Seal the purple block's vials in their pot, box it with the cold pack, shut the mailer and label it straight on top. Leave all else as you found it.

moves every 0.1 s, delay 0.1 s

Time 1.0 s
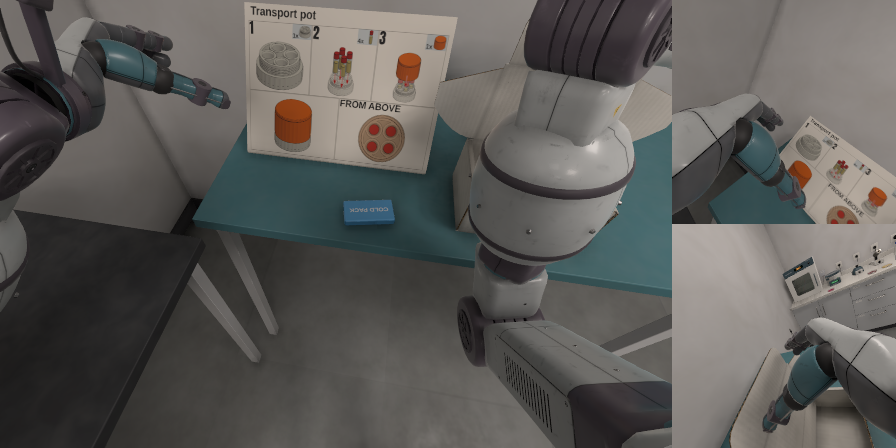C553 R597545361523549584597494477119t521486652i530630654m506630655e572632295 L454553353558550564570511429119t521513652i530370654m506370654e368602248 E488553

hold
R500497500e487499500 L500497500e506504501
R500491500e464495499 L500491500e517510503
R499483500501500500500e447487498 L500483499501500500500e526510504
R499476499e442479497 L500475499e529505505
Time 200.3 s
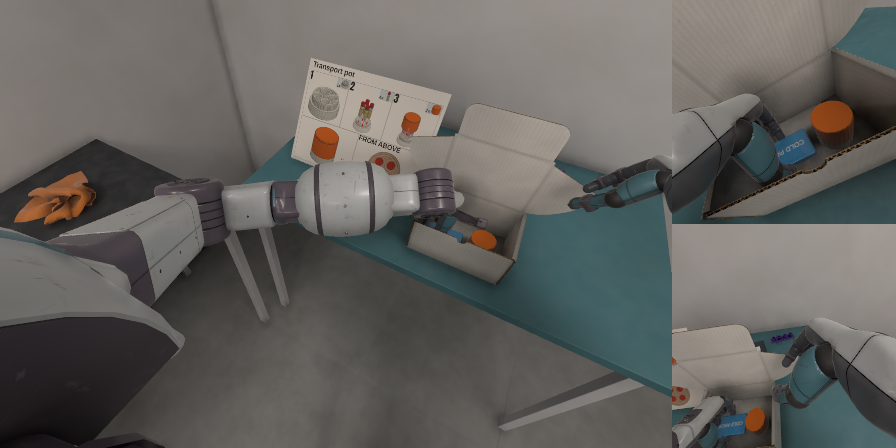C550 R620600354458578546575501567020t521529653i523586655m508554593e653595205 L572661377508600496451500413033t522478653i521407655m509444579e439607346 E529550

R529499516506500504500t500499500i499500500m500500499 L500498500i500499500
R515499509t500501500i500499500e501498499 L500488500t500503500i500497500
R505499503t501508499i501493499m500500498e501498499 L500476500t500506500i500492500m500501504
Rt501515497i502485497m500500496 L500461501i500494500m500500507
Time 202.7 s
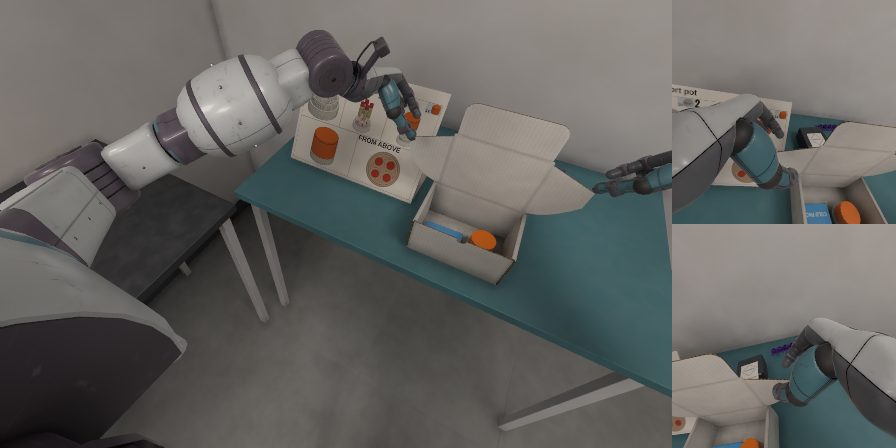C550 R632599361453571552574500567018t522531653i523585654m509554592e653594205 L546599409566572481473499404041t521484653i521400655m509446593e402590344 E529550

L500504505500499499500
L501501501
hold
hold
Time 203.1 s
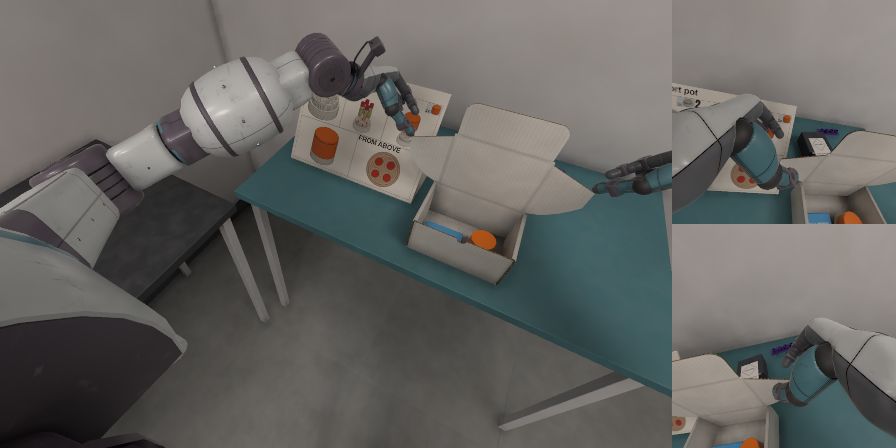C550 R632599361453571552574500567018t522531653i523585654m509554592e653595205 L546599411568571481473500404041t521484653i521400655m509446593e402591344 E529550

R500501500
hold
R497504502500502501500t500505500i500498501 L503504498500499500500t500497500i500504499
R492512506501506501500t500507500i501496501 L509512495500498499500t500493500i500507499
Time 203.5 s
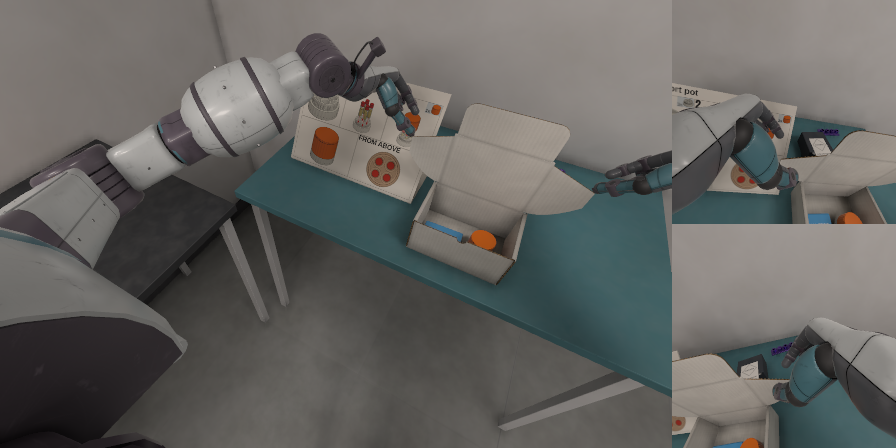C550 R632600362453571552575500566017t522532654i523585655m509554592e653595205 L546600411568571482474500403040t521484653i521401655m509446593e403591344 E529550

R487519511501508501500i501495500 L516519493500497499500t500490500i501510500
R486521514t499501499i500497499 L519521494t500489500i501510500
R487518516t500507498i501491498m500500499 L519518495t500490500i501511500
R489517514t500501500i500498500m500500501 L516516497t500491500i501511500
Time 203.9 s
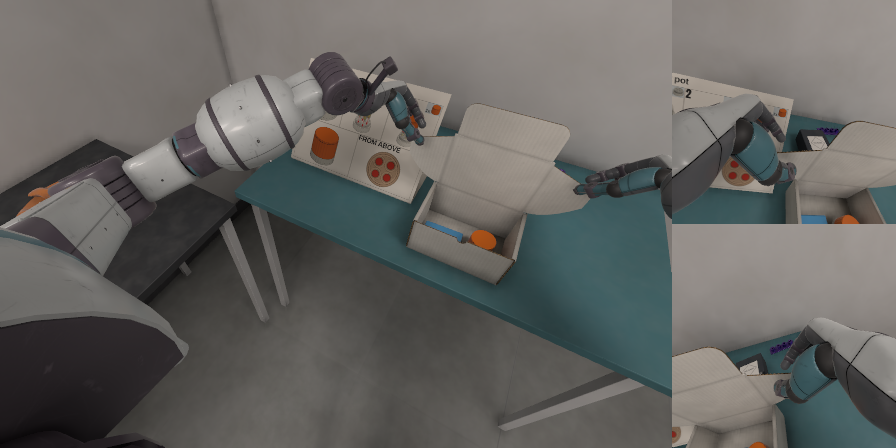C550 R628606366456570556579501561010t521537653i523580655m509554592e649601208 L552606409569571483476500403024t521473653i522412654m509446593e406596343 E529550

R492513510t500502500i500497500m500500501 L512512497t500491500i501509500
Rt501512497i502489497m500500497 Lt500496500i500503500
Rt501500500i500499500m499500500 L501501499500500500500t500497500i500502500
Rt499497501i499504501m500500501 Lt500499500i500499500
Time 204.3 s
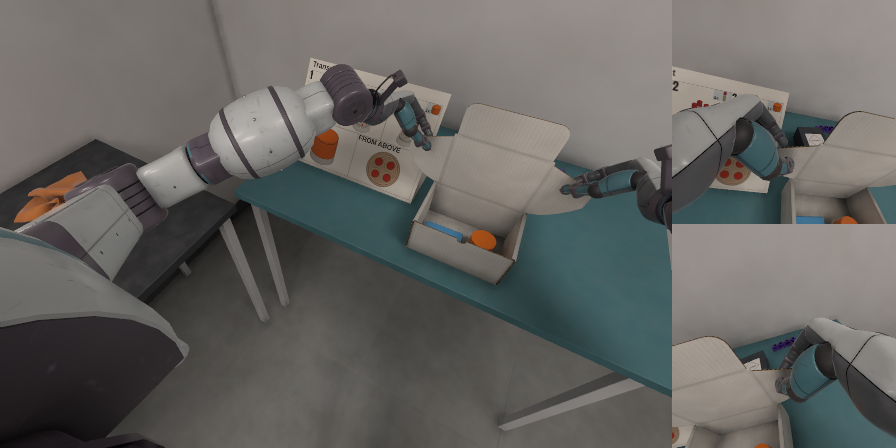C550 R625610369456570556579501561000t522545651i525571653m509555591e646605212 L556610408569571484476500403011t521464653i523421655m509446593e410599343 E529550

Rt499493502 Lt500496499i500504499m500500499
Lt500499500i500500501m499500500
Lt500498500i500501500
Lt501492498i501507498m500500498
